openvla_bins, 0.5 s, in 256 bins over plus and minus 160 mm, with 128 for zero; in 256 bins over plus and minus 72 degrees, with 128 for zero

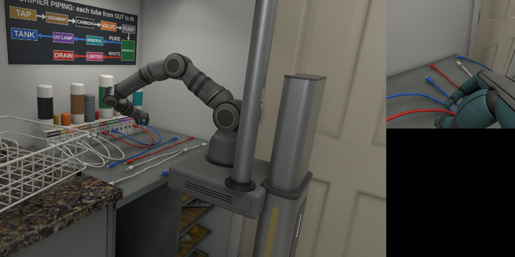R -231 -23 1365, -6 54 84, 99 13 -1, 7, tips 13 25 104, 13 54 105, 6 36 62. Base. Camera 447, 9 -96 -26

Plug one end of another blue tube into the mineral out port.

167 137 156 128 161 134 23 128 128 128 128 128 128 128 128 128 128 128 128
